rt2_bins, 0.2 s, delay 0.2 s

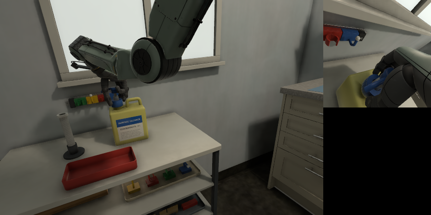R 695 -25 215, 0 0 -100, 26 -97 0, 54, tips 19 19 149, 31 92 150, 8 92 150, -14 48 80. Camera 2 300 414, 71 -62 -33, -68 -73 -8

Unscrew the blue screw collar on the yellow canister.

0 128 128 128 128 128 147 182 128 129 128 128 128 128 128 128 127 128 128 128
